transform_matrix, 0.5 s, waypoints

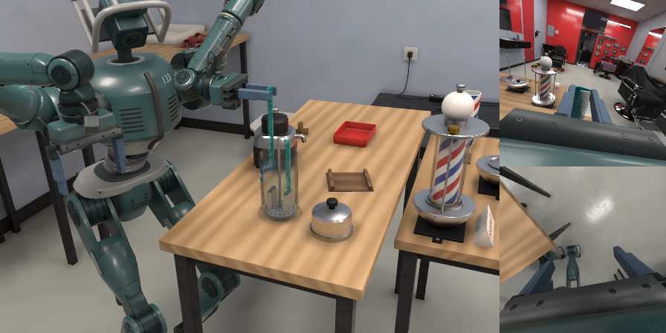R 390 -310 230, 0 0 -100, 0 -100 0, 110. L 467 98 311, 93 37 -1, 37 -93 0, 28. Base. Camera 1222 -668 644, -66 61 -43, 69 72 -4
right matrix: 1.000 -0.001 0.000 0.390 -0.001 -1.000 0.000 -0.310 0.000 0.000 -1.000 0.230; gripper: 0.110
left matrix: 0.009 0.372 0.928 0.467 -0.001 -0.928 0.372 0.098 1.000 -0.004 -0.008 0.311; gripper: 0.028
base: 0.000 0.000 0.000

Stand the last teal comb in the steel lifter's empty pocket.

right matrix: 1.000 0.000 0.000 0.390 0.000 -1.000 0.000 -0.310 0.000 0.000 -1.000 0.230
left matrix: 0.011 0.373 0.928 0.467 0.000 -0.928 0.373 0.098 1.000 -0.004 -0.010 0.233; gripper: 0.000
